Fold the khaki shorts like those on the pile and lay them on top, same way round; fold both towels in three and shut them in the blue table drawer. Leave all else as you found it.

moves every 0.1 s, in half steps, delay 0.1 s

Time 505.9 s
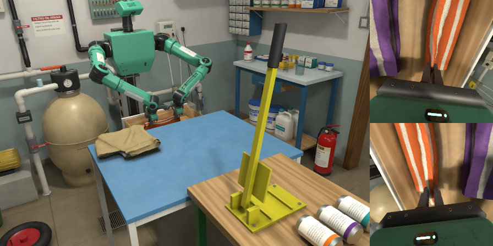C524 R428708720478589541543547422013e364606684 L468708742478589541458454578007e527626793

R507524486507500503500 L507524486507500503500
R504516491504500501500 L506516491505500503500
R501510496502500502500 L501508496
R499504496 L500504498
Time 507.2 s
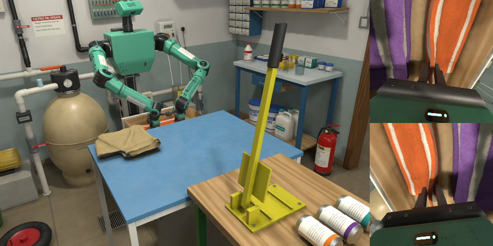C524 R430715716475586545541551425023e367613687 L470715738476586545459448575016e522630789

R504494491498500500513 L504496491498500500505
R507486486496500499500 L507488484496500499500
R511480482495500495503 L510478480493500497503
R510474480493500495500 L510472480493500495500e506480489
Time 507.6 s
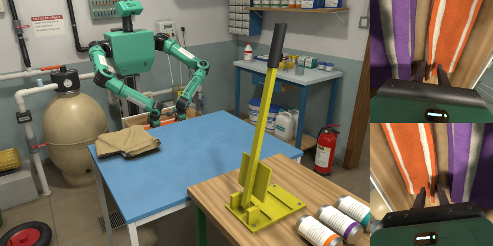C524 R431714714475586544541550424030e368612687 L471714735476586544459450576031e522629789

R510470480491500494500 L511472482491500494500
R507468486486500493500e498464490 L507470486488500492500
R502468491484500493503e496460491 L504468491486500493503
R500468498482500491500e494458491 L500466498482500489500
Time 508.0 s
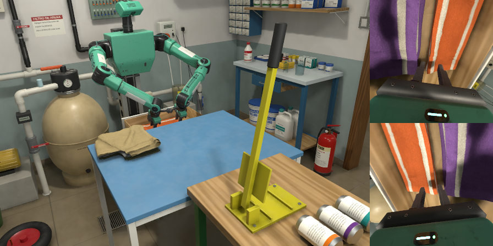C524 R434707709480591536544541420036e367604684 L474708731480591537456458580037e526624789

R498468502481500488500 L498466502479500488500
R497466507481500488500 L495466505480500490500
R494468509482500489500 L493468507482500491500
R494468509482500491500 L494468509484500491500
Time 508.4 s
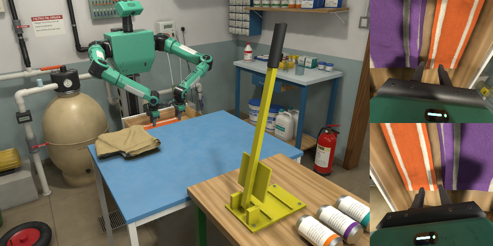C524 R434702710487596525546528416036e364596683 L473702731486596525454472584037e529620792

R494468511484500493503 L494468511484500491503
R494468511486500493500 L492468512484500493500
R492470512488500492500 L494470511486500493500
R494474509491500494500 L494476509491500494500
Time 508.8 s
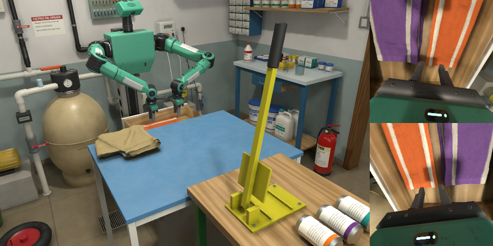C524 R432695712493599513548515413036e363587682 L472695733492599513452485587040e533616797

R495482507493500497500 L495482507495500495500
R497490505496500499500 L497490505498500498500
hold
hold
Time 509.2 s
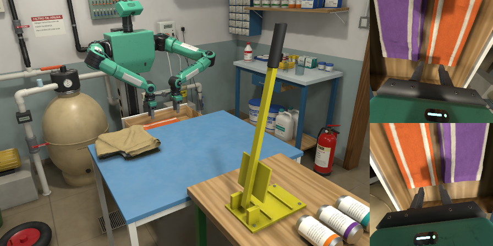C524 R432691713496600508548509413039e362583682 L472691735496600508452491587040e534614798

hold
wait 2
R487492498 L486496513498500498500
R475482497 L473494528e502498502
R463474497498500498500e468474494 L458492543495500497500e503500504
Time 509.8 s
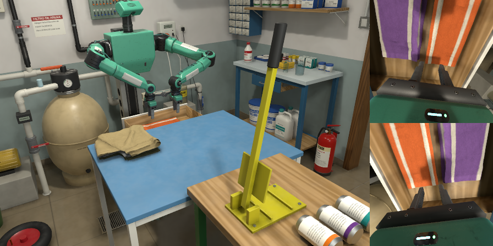C524 R430690713496600508548509413039e360582681 L470691737496600507452492587040e535614799

R456468497e462468495 L447492552493500497497e498506502
R452466495498500498500 L444492554493500497500
R452466495498500498500 L444494554495500497500
R450468496498500498500e442488496 L442498555493500495500
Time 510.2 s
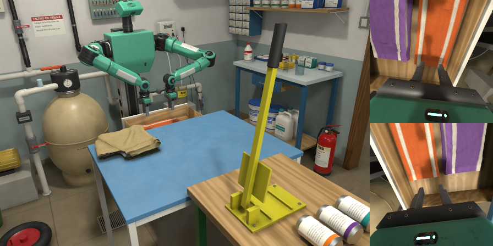C524 R422685712497600506548507413039e353576680 L461690746498600503452496588037e535615799

R451470498496500499500e436502495 L441498553493500495500
R451472498e436500497 L441500551491500496500
R451472498498500498500 L441502549489500494497
R451474500496500499500 L441504549489500494500
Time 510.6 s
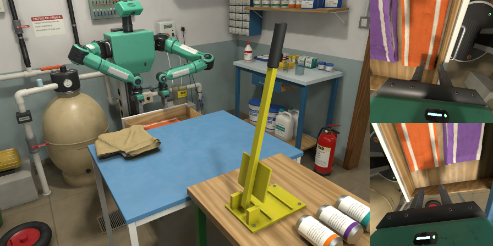C524 R412678711498600504548504413039e339574679 L449690757502600497452503588037e531621797

R451474502496500499500e442494504 L438506547489500494500
R449474502496500499500e434498505 L440510545486500493500
R447474501 L442512538482500489500
R449476502498500498500e435502511 L453518528477500488500
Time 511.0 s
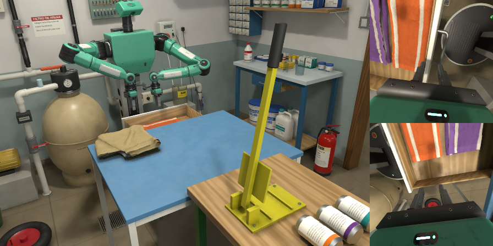C524 R400672710500600501548501412039e322571681 L435692768508599486452516586034e520633788

R456480505e435516511 L463522520475500487500
R460482506e443514512 L472528514474500485500
R464484503 L478530511472500483500
R468486504 L484530509472502483500
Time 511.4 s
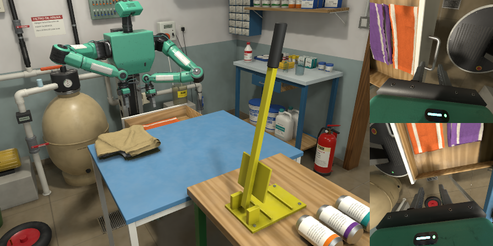C524 R391669711501600500548500412039e312573683 L428696771516594471454534582034e511641784

R471488506500500502507 L488528511472502485500e454530485
R475488505 L494522509472500485500e456526486
R478490502500500500513 L497518507472500485500
R484492503 L497512507480500490500
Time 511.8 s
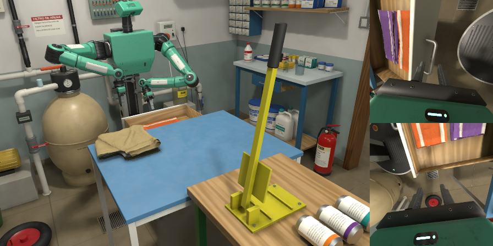C524 R385666711500600500548500412046e304572685 L425702773527583452460555573034e501649781

R490494502 L499508504486500493500
R495496503 L491506504489500498500e494530530
R495496503e492508502 L478506502490502502500e509576614
R495496503500500500505e490510502 L495504505489500496500e519602694
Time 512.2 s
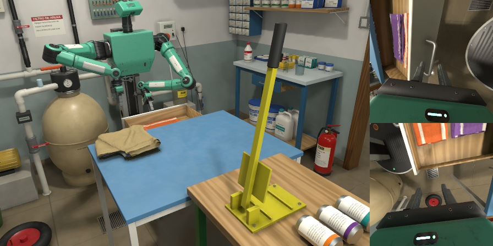C524 R382665711500600500548500412052e299573687 L423705773530575441463566565034e496659791

R493494506e489506504 L520506508485498485500e511580684
R487494505e485504507 L520512508478500480500e496546613
R486496501 L507510503476502484500e489524555
R489498498 L500508500480502490500e492512530
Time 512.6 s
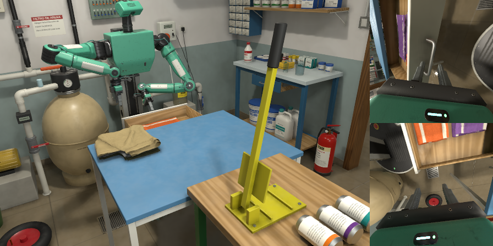C524 R380664712500600500548500412057e296574689 L424707774537564433469577556034e496672818

R496496501 L500504502489500494500e495506515
R499496504498500502503
R501498504 L500498502498500500500
hold
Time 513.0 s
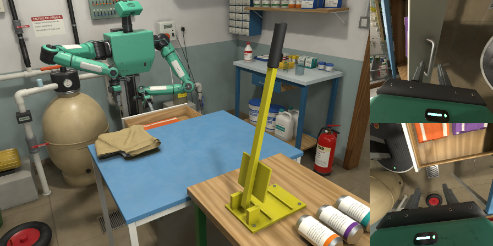C524 R379664711500600500548500412060e295574689 L424708774540558429472582551034e495673820

hold
hold
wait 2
L502500502
R503496504
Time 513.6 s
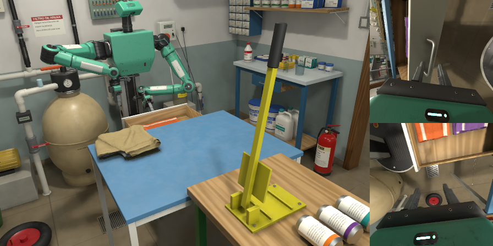C524 R379664711500600500548500412060e296574689 L424708774539557428472582550034e495673820

L502500502
hold
hold
L500500502
L507506493e503502516
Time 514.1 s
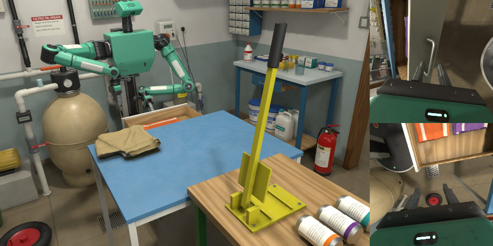C524 R379664711500600500548500412060e296573688 L425708774539557428472582550034e496672820

L511514482e506502531
L516520478e505504536
L514520479e505502534
L511514483e504500520
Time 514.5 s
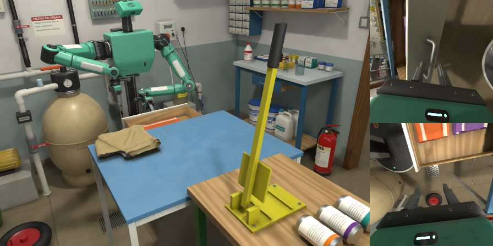C524 R379664711500600500548500412060e296573688 L426711770539558428472582550034e496673825

L510510488
L508510488
L506508489
L503504493
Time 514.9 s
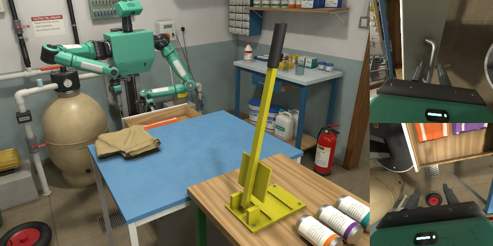C524 R379664711500600500548500412060e296573688 L429714766539557428472582550034e497673827

L502500500
hold
hold
L500500502500500500466
hold
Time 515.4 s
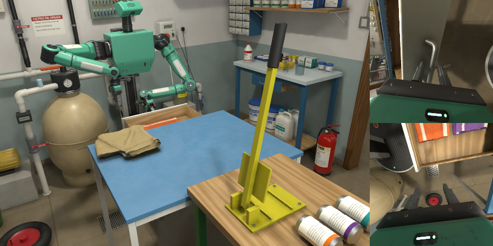C524 R379664711500600500548500412060e296573688 L429714766539557428472582550034e497673827

hold
hold
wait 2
L502500500
L503500495
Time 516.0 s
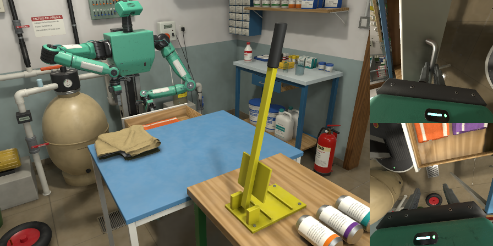C524 R379664711500600500548500412060e296573688 L429714766539557428472582550012e497673827

L508500488
L512500481
L518498470
L523498461
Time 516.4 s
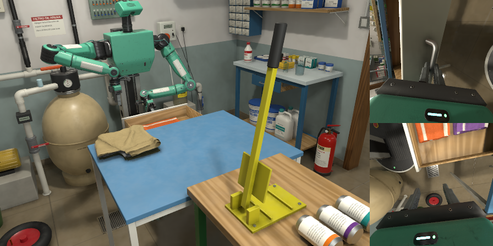C524 R379664712500600500548500412060e296573688 L430714765539558429471581551012e498672827

L527498452
L530498447
L534498444e519482472
L533498442e520482469
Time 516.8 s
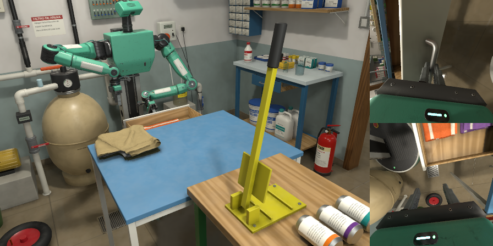C524 R379664712500600500548500412060e296573688 L434714756539559429471581551012e501670823

R500500500 L535498442e517484472
L534498444e516484476
L533498442
L533498442
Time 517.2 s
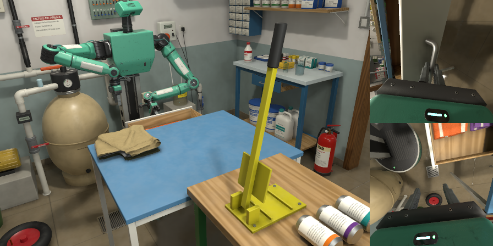C524 R379664711500600500548500412060e296574688 L439714747539559429471581551012e503668820

L534498444
L534498444
L535498444
L535498442e512482471
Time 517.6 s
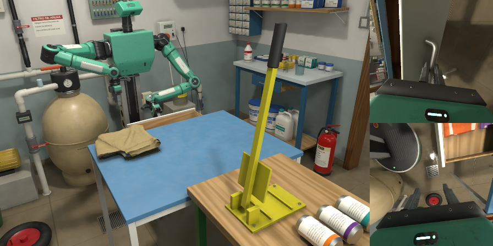C524 R379664711500600500548500412060e296574688 L445714736539559429471581551012e506665816

L535498444e512482471
L535498444e509482474
L535498444
L535498444499500496500
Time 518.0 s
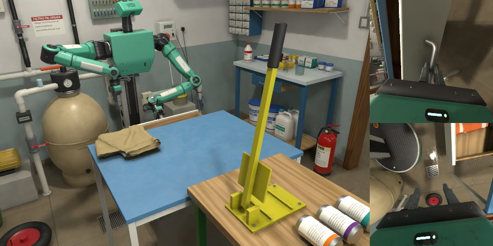C524 R379664711500600500548500412060e296573688 L450714726538559429471581551012e508661811

L535498444
L534498446
L536498446
L536498446e507484472
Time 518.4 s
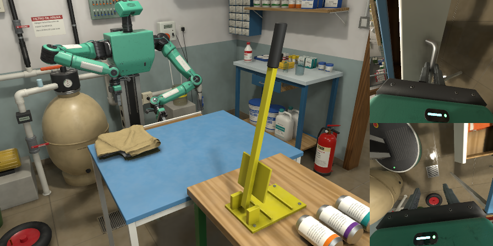C524 R379664711500600500548500412060e296573688 L455714717539559429471581551012e508659807

L535498444e506482470
L535498444
L536498446
L536498446
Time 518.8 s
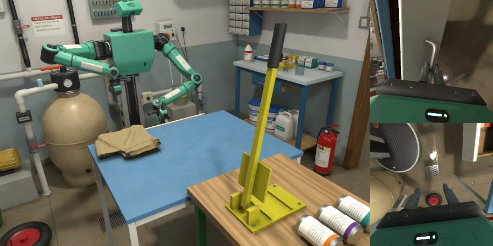C524 R379664711500600500548500412060e296574688 L460714707539559429471581551012e509657803

L536498446
L536498446
L536498446
L536498448e498484472
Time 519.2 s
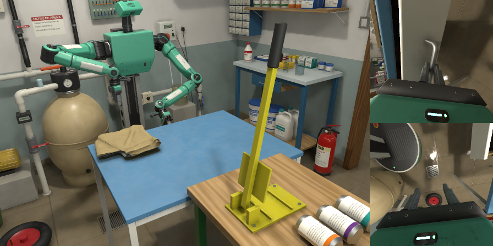C524 R379664711500600500548500412060e296574688 L465714699539558429471581551012e509656800

L528498466
L517498482
hold
hold
L515498485
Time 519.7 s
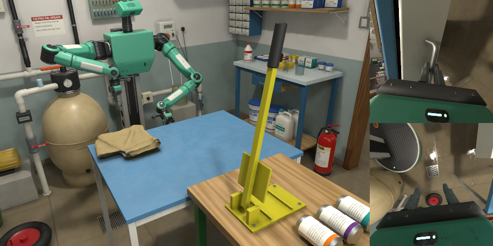C524 R379664711500600500548500412060e296574688 L468714694539558429471581551012e509654797

L520498478
L521498475
L521498475
L520498478
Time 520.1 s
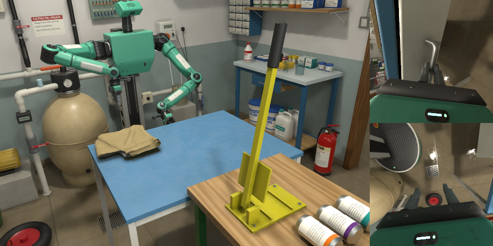C524 R379664711500600500548500412060e296573688 L469714691539558429471581551012e508653795

L520500480
L518500480
L518500480
L517500482
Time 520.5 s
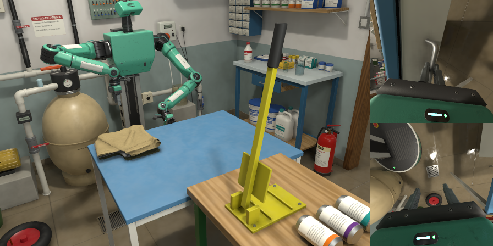C524 R379664711500600500548500412060e296573688 L470714689539558428471581550012e508653794

L517500484
hold
hold
hold
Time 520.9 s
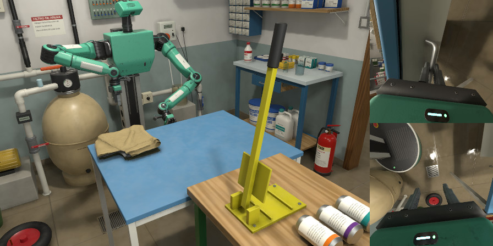C524 R379664711500600500548500412060e296574688 L471714688539558429471581551012e508653794

L511498494
L508498500499500496520
hold
L502500502
hold
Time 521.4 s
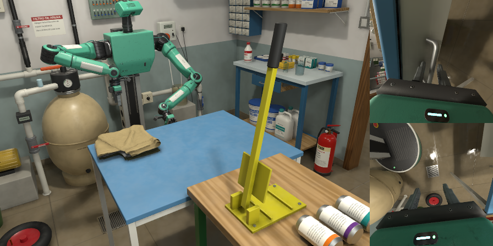C524 R379664711500600500548500412060e296574688 L472715687540558429472582550032e508653794

L497496507
L496490511
L491486518
L487480525500500500503e511494506
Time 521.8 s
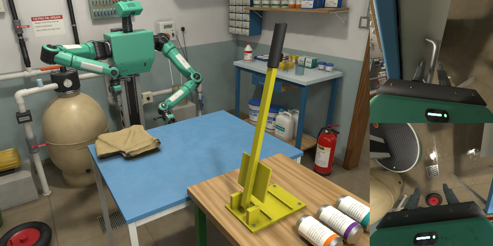C524 R379664711500600500548500412060e296573689 L471714688540557428472582550032e508653795

L484476530500500500509
L484474532
L484474532500500500507
L479470539
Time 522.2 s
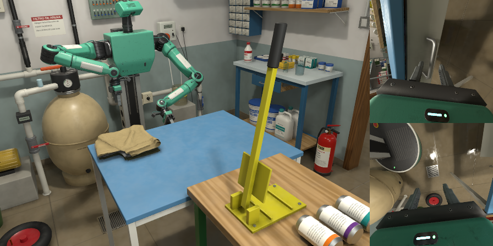C524 R379664711500600500548500412060e296574689 L468710694540558428472582551041e510652797

L475464548500500500511
L474462554505500505500e515492515
L477464556514500507511e518488511
L481466559518500511500e518486511
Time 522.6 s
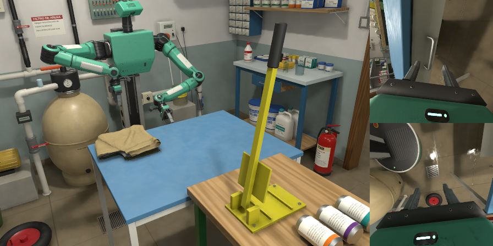C524 R379664711500600500548500412060e296573689 L463703704538559429471580552059e513652800

L486468562521498512509
L488466564521498512500
L491466565520500510508
L491466565518500509500
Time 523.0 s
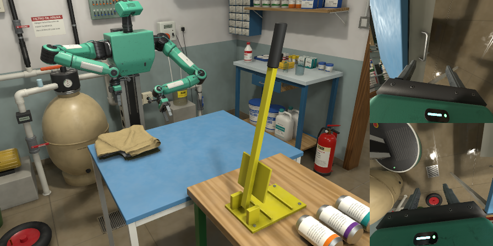C524 R379664711500600500548500412060e296573689 L460696717533572439465569563079e517649804

L493468565516500509503
L494474552512500508500
L497482535509500504500e511488506
L498490519
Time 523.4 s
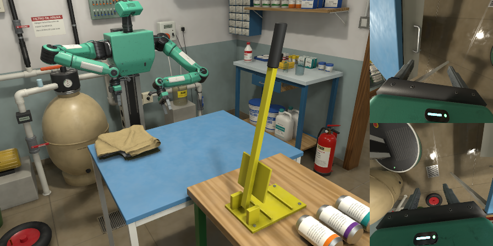C524 R379664711500600500548500412060e296573689 L458689730528581448461559571090e522646808

hold
hold
hold
hold
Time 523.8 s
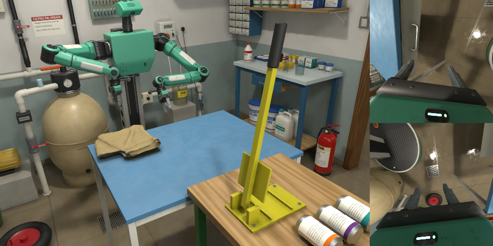C524 R379664711500600500548500412060e296573688 L458688732528582449461558572090e522646808

hold
hold
hold
hold
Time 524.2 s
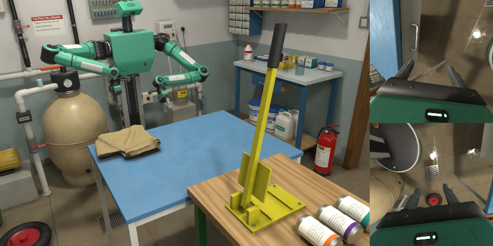C524 R379664711500600500548500412060e296573688 L458688732528582449461558572090e522646808

hold
hold
hold
hold
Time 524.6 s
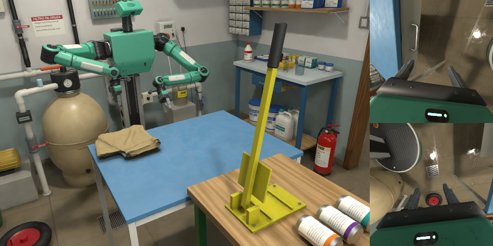C524 R379664711500600500548500412060e296573688 L458688732528582449461558572090e522646808

done
